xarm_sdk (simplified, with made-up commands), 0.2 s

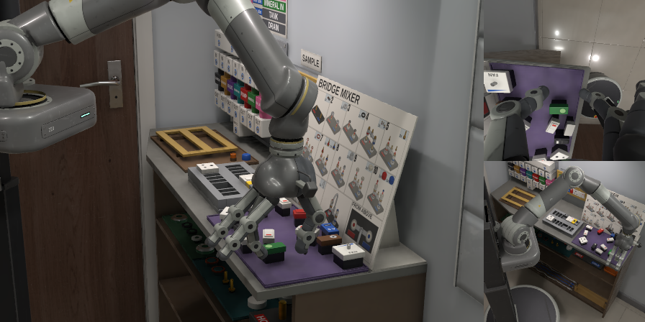R 664 -52 64, -3 -2 -100, -73 -68 4, 56, tips 0 -41 176, 30 125 157, 0 38 178, -30 125 157. Base. Camera 1068 -1284 633, -35 89 -30, 93 36 0
arm.set_servo_cartesian([664.1, -52.2, 64.4, 177.9, 0.1, -47.2])
arm.set_gripper_position(313)
arm.move_thumb(0.0, -40.9, 176.2)
arm.move_index(30.3, 124.6, 156.8)
arm.move_middle(0.0, 38.5, 177.8)
arm.move_ring(-30.3, 124.8, 156.8)
base.move(0.0, 0.0, 0.0)

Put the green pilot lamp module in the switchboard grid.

arm.set_servo_cartesian([663.4, -51.7, 70.4, 177.9, 0.0, -47.2])
arm.move_thumb(0.0, -41.1, 175.9)
arm.move_index(30.3, 124.3, 157.0)
arm.move_middle(0.0, 38.7, 177.8)
arm.move_ring(-30.3, 124.9, 156.7)
base.move(-0.1, 0.0, 0.0)
